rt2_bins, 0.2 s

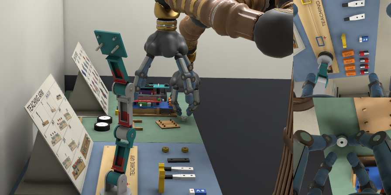R 382 -252 48, 0 0 -100, 71 -71 0, 36, tips 0 -28 179, 28 0 179, 0 28 179, -28 0 179. L 480 333 287, 0 0 -100, -78 -63 0, 195, tips 0 110 179, 110 0 179, 0 -110 179, -110 0 179. Base. Camera 506 1751 652, 2 -96 -27, -100 -2 2

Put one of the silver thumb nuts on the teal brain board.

0 128 128 116 128 128 128 208 128 128 128 128 128 128 128 128 128 128 128 128 128 128 128 128 128 128 0 128 128 128 128 128 128 128 128 128 128 128 128 128 128 128
